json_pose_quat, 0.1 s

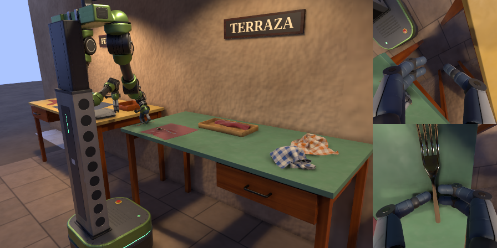R 468 152 800, 0 0 -100, 4 100 0, 12, tips 0 -15 129, 12 14 131, -12 13 131. L 361 385 902, 0 0 -100, 54 84 0, 33, tips 0 26 146, 12 -25 147, -12 -25 146. Base. Camera -742 -1586 1355, 67 70 -26, 72 -70 -4
{"right": {"position": [0.468, 0.152, 0.800], "rotation": [0.001, 0.019, 1.000, -0.002], "gripper": 0.012, "thumb": [0.000, -0.015, 0.129], "index": [0.012, 0.014, 0.131], "middle": [-0.012, 0.013, 0.131]}, "left": {"position": [0.361, 0.385, 0.902], "rotation": [0.002, -0.281, -0.960, 0.001], "gripper": 0.033, "thumb": [0.000, 0.026, 0.146], "index": [0.012, -0.025, 0.147], "middle": [-0.012, -0.025, 0.146]}, "base": [0.000, 0.000, 0.000]}

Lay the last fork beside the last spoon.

{"right": {"position": [0.468, 0.152, 0.798], "rotation": [0.001, 0.019, 1.000, -0.001], "gripper": 0.003, "thumb": [0.000, -0.010, 0.130], "index": [0.012, 0.009, 0.131], "middle": [-0.012, 0.008, 0.131]}, "left": {"index": [0.012, -0.024, 0.147], "middle": [-0.012, -0.025, 0.147]}}
